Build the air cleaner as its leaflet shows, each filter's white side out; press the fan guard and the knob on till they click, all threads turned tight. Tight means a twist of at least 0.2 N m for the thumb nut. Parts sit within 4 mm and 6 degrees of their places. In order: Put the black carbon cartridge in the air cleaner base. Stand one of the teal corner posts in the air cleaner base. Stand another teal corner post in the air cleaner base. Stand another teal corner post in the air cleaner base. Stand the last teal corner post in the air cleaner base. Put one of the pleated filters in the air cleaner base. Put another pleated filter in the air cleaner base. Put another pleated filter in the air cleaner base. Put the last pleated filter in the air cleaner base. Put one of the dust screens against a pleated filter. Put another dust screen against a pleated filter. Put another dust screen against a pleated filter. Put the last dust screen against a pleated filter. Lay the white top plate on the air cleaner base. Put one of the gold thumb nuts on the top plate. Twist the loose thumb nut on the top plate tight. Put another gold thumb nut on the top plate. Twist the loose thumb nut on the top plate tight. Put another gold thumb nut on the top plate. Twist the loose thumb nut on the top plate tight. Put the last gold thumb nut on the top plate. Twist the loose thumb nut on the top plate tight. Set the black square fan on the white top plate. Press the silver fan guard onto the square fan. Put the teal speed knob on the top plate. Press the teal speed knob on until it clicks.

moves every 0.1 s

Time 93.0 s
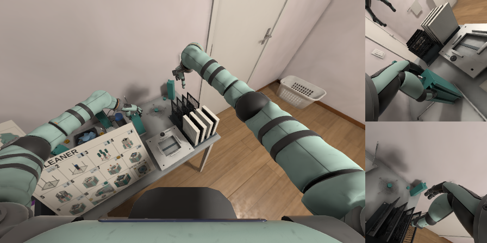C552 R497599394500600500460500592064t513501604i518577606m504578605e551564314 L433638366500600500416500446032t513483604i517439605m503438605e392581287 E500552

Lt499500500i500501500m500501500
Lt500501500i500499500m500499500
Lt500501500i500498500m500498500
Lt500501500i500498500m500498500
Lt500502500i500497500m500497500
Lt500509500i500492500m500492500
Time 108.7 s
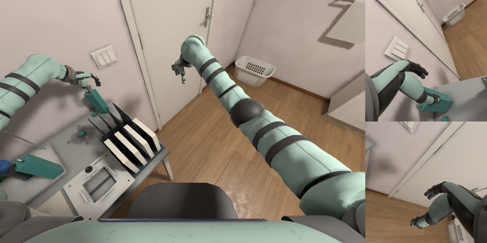C555 R497597388500600500460500592064t513501604i518577606m504578605e548572308 L388605375501600499483499401055t513495604i517427605m504427605e380561279 E500552

L470502509501483501500
L476504507501486501500
L486505504500491501500
L495504502500496501500
hold
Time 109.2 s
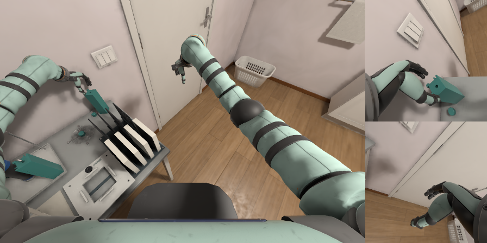C555 R497597388500600500460500592064t513501604i518577606m504578605e548572308 L376608379500600499505499400055t513495604i517427605m504427605e382561282 E500552

L501499499
hold
hold
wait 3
L501501498
L501505498501500500500
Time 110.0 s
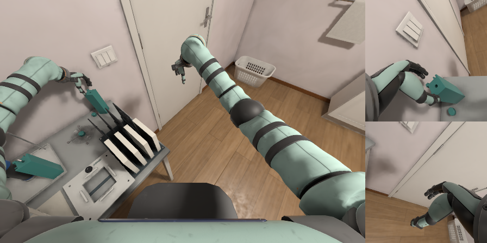C555 R497597388500600500460500592064t513501604i518577606m504578605e548572308 L376609379500600500505500400055t513495604i517427605m504427605e382562282 E500552

L502511498
L502515499
L501517499500499500500
L501516498
L501511498
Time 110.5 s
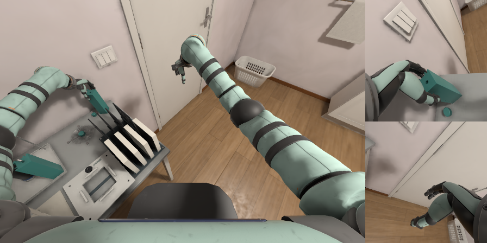C555 R497597388500600500460500592064t513501604i518577606m504578605e548572308 L376617379500600500506500400055t513495604i517427605m504427605e383566282 E500552

L501505499
hold
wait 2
Lt500495500i500505500m500505500
hold
Lt500495500i500505500m500505500
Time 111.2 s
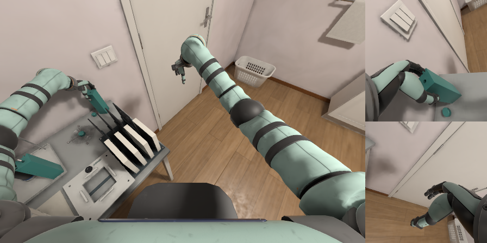C555 R497597388500600500460500592064t513501604i518577606m504578605e548572308 L376619379500600500506500400051t513493604i517429605m504429605e384567282 E500552

Lt500495500i500505500m500505500
Lt500496500i500505500m500505500
Lt500496500i500505500m500505500
Lt500501500i500499500m500505500
Lt501490499i500506499m500502499
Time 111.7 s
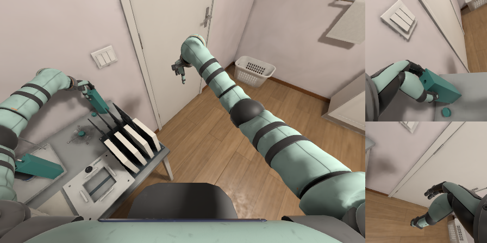C555 R497597388500600500460500592064t513501604i518577606m504578605e548572308 L376619379500600500506500400040t513489605i517435605m504437605e384567282 E500552

Lt501478495i500513497m500505498
Lt502473493i500517496m500505498
Lt502478494m499507498
L502498498t502476493i500517496m499511497
hold
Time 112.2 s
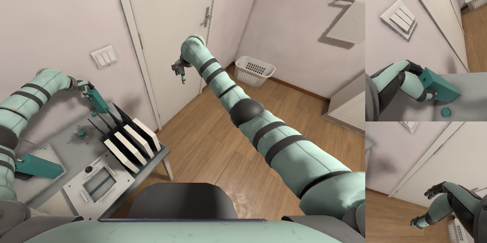C555 R497597388500600500460500592064t513501604i518577606m504578605e548572308 L376619379500600500506500400033t513483604i517438605m504437605e384567282 E500552

Lt502475493i500517496
Lt502474492i500517496
Lt503474492i500514497
Lm500509498
Li501514497
